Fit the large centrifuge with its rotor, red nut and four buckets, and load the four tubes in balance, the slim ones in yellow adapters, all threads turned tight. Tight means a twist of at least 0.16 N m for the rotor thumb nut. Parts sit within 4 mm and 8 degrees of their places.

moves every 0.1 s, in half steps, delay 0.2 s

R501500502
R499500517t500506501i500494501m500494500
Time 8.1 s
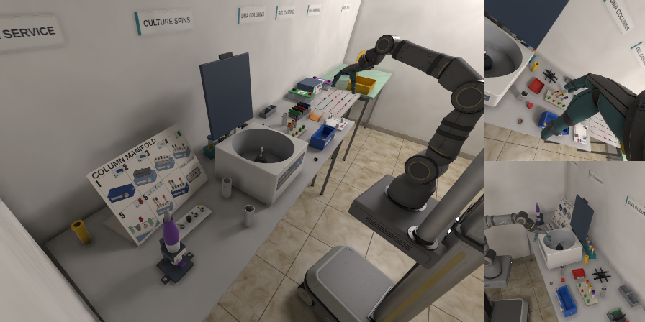C537 R614583495500600500439500579081t513490603i518589604m503590605e673556412

R499500539500502500500t500511501i500489501m500488500
R497500573500508500500t500511501i500488501m500488500
R497500605500514500500t500512500i500489500m500488500
R495502625500518500500t500511500i500490500m500489500
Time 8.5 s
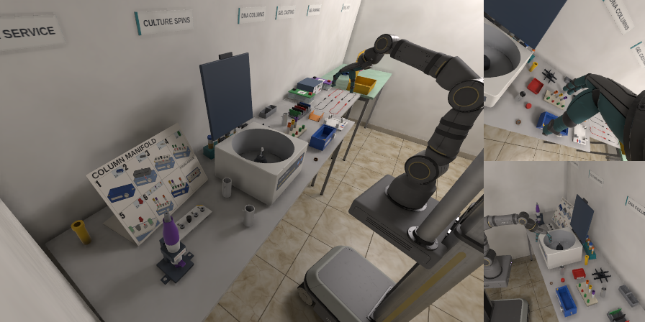C537 R614583499501600500439500579072t513497605i518581606m503582605e672556414

R494502630500518500500t500510500i500494500m500496500
R496502615500516500500t500502500i500499500m500499500
R497500590501512502500t500502500i500499500m500499500
R498500556t501515498i500490499m500493499
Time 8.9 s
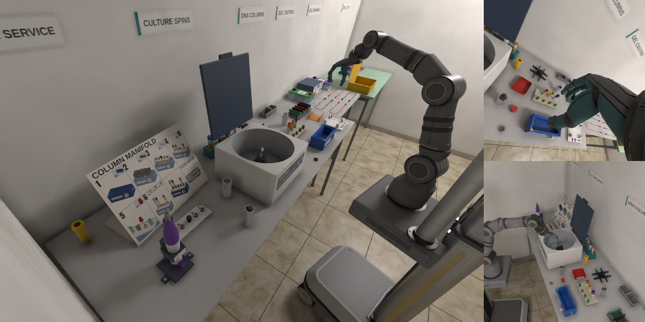C537 R613584520501600500447501585049t513509605i518570606m503572605e663559429

R500498529t500501500i500498500m500497500
R501498509t500510499i500493499m500496499
Rt499493500i500504500m500501500
Rt500495500
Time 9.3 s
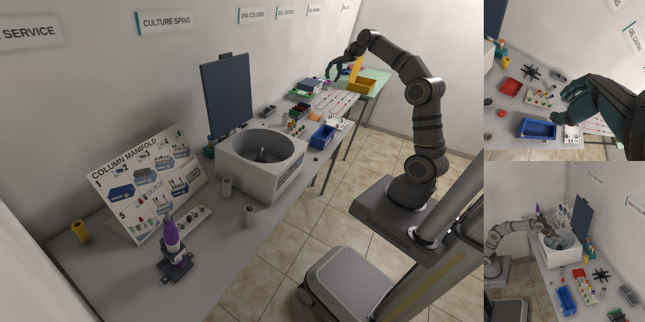C537 R613584529500600500451500587039t513516604i518566605m503568605e658564441

hold
hold
hold
R499498503
hold
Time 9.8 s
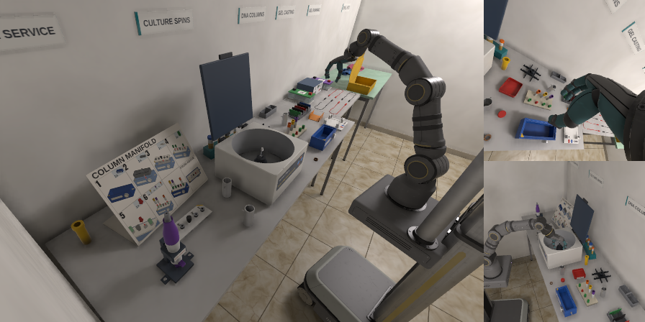C537 R613584529500600500451500587045t513511604i518569605m503568605e658564441

hold
hold
hold
B504499503
B513497510
